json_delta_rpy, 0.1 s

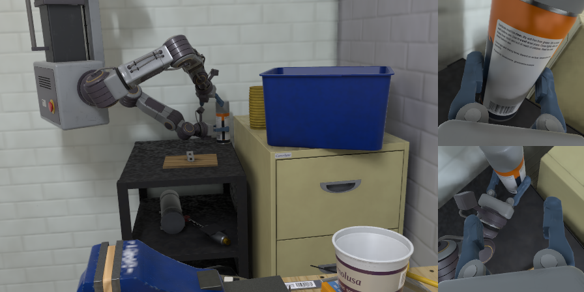R 546 -58 1095, 58 40 -71, 56 -83 0, 72. L 635 7 968, 100 -3 -7, -3 -100 0, 61. Base. Camera -424 -1532 1363, 54 80 -25, 82 -57 -4

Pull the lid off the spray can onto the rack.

{"right": {"position": {"x": 7.3, "y": 7.0, "z": 2.9}, "rotation": {"roll": 0.3, "pitch": -0.4, "yaw": -1.3}}, "left": {"position": {"x": 0.1, "y": -0.6, "z": 0.0}, "rotation": {"roll": 0.0, "pitch": -0.1, "yaw": 0.1}, "grip": 0.71}}
